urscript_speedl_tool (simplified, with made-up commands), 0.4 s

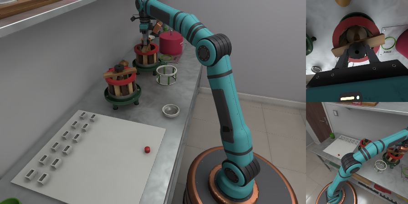R -55 466 1221, 1 100 0, 20 0 98, 50. Base. Camera 1499, -1 62 78, 100 2 0

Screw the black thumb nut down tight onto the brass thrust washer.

speedl(in_tool([-0.001, 0.000, -0.001, 0.00, 0.02, 0.43]), a=5)
rq_move(162)
set_base([0.000, 0.000, 0.000])
